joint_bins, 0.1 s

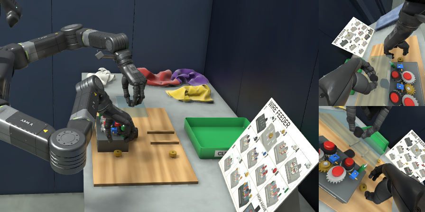R joints 89 39 -72 121 52 -93 71, 492 -100 81, 0 0 -100, 100 9 0, 39, tips 15 20 124, 24 73 125, 6 74 125, -10 40 66, -21 39 59. L joints 114 33 -89 94 96 -60 11, 548 35 167, 1 0 -100, -61 80 -1, 16, tips 15 -32 124, 24 -64 126, 6 -63 124, -11 -42 56, -22 -42 51. Torso joints 180. Base. Camera 340 -1445 762, 19 91 -38, 98 -18 8

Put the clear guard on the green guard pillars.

125 127 126 128 124 126 135 104 128 128 128 128 128 128 128 128 128 128 128 128 128 128 128 133 132 124 141 126 131 138 4 128 128 128 128 128 128 128 128 128 128 128 128 128 128 128 128 128 128 128
